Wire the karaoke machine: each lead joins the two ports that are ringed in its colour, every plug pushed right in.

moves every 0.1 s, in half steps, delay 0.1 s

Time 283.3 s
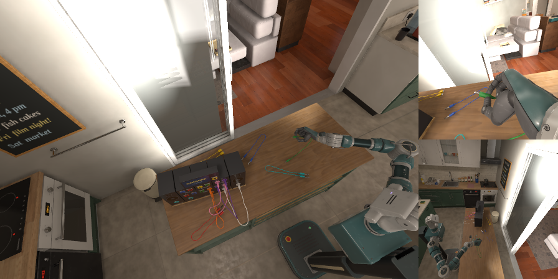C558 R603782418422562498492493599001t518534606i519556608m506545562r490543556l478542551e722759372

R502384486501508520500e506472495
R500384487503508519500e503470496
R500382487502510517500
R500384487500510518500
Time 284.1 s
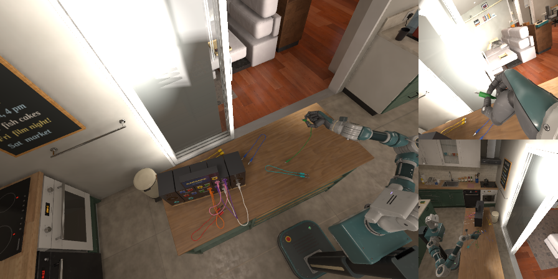C558 R603734415409541510507492599001t518534606i519556608m506545562r490543556l478542551e721746372

R500384487501510520500
R500384487503510519500
R502384486502510517500
R500384487500510518500
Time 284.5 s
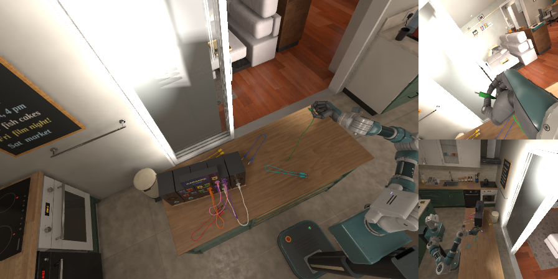C558 R603709413405528516515493599001t518534606i519556608m506545562r490543556l478542551e717738372

R500384487500510518500t501508496i502492495
R500384487503510519500t501507497i502493496e469448496
R500384487503510519500t501506497
R501384484500510518500t501507497
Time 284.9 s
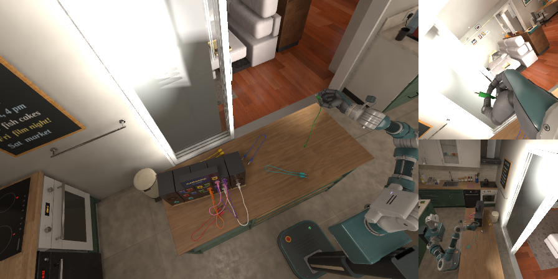C558 R604685411404517523522495597001t518534606i519556608m506545563r490543556l478542551e710728373

R499384485500510518500t501509496i501491495
R500386487502510517500t501506497i500493496
R498394487502508517500t501507496i500492495
R501408488501508515500t501509495i500491494
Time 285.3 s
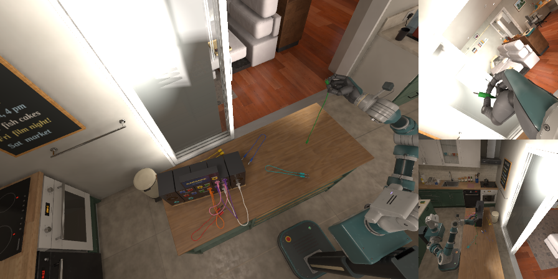C558 R604661410405505529529497596001t518534606i520556608m506545563r490543556l478542551e702717371

R499432489501506511500t501510495i501490494
R498456492502504508500t501512494i502489493
R500478496t502513493i503487492
Rt502515492i503486491
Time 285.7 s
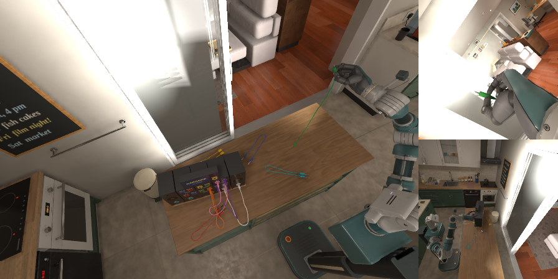C558 R604646408406497533533500594001t518535606i519555608m506545563r490543556l478542551e695710368

Rt501511495i501489494
Rt501506497i501493496
hold
hold
